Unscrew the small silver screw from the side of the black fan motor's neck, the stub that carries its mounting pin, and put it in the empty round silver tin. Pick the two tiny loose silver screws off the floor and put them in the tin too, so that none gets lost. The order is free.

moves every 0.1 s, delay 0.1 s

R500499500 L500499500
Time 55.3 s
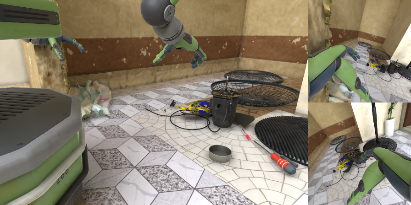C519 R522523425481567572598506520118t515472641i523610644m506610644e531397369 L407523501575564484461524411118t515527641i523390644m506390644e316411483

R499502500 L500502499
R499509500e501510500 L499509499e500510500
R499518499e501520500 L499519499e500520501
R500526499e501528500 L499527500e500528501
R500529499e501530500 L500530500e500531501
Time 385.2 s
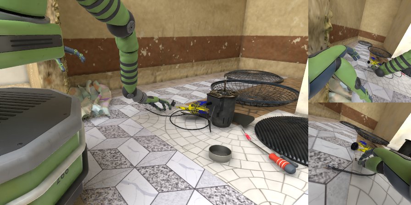C519 R506614530518594529587471539024t527587631i523612643m505640640e475491449 L407535501575564484461524411118t515527641i523390644m506390644e315423483

hold
R500499500
R501498500
R502498501
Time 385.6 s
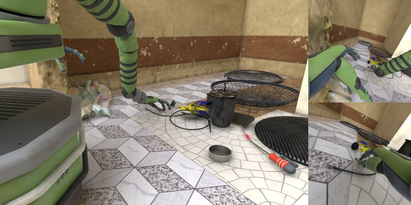C519 R506614531518594529587471539024t527587631i523612643m505640640e474491450 L407535501575564484461524411118t515527641i523390644m506390644e315423483

hold
hold
hold
R500497500496499501500
R499495501494499503500
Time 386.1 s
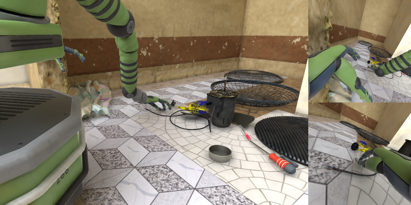C519 R506613531518594529587471539024t527587631i523612643m505640640e475491450 L407535501575564484461524411118t515527641i523390644m506390644e315423483

R498493501492497504500
R497493500492496505500
R497493499492495505500
R497494498492495504500
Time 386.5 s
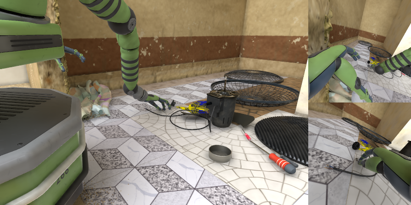C519 R505612531515596522587477543024t527587631i523612643m505640640e476487450 L407535501575564484461524411118t515527641i523390644m506390644e315423483

R497493498492495504500
R496494497492494504500
R497493497492494504500
R497493497492495503500
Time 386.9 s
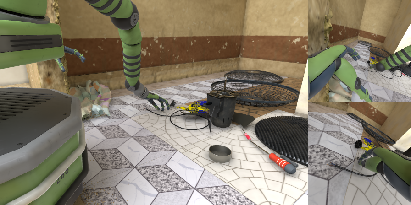C519 R504611530509599515586485549024t527587631i523612643m505640640e478483451 L407535501575564484461524411118t515527641i523390644m506390644e315423483

R496495496494496502500
R495497496
R495498496
R495499496
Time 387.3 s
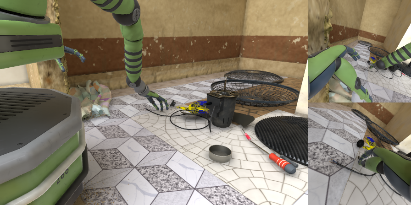C519 R503610528506599508584491554024t527587631i523612643m505640640e480480452 L407535501575564484461524411118t515527641i523390644m506390644e315423483

R496499496
R496499495
R496499495
R496498495
